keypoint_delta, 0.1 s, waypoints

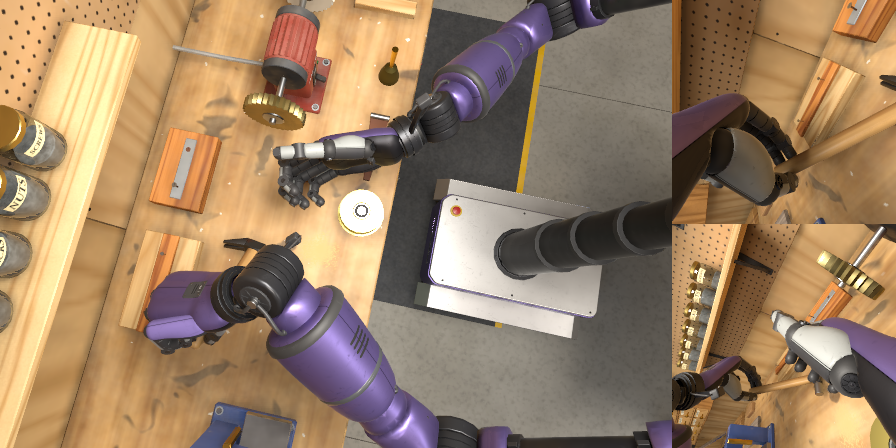R -44 863 160, -42 -8 -90, -87 32 38, 0, tips 113 167 140, 41 140 184, 9 147 195, -23 137 185, -55 120 159. L -282 902 -84, -15 83 -54, 96 0 -27, 22, tips 23 -59 217, 41 -105 218, 12 -108 219, -17 -75 98, -38 -73 88. Camera 1077, 0 99 15, 100 0 0

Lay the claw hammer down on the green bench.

R501498500498503501498503501t500500500i500500500m500500500r500500500l500500500 L491556432504528562532528552t511470490i498512496m498515494r500500499l501500500
